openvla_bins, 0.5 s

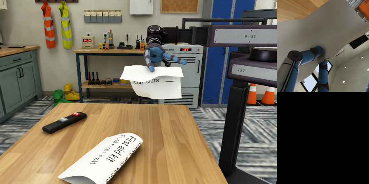R 60 -81 771, -6 73 -68, 24 -65 -72, 72, tips 0 -8 147, 99 57 126, -8 6 148. Camera 1260, 1 -95 -31

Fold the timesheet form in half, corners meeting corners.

128 114 124 131 128 128 125 128 128 128 128 128 128 128 128 128
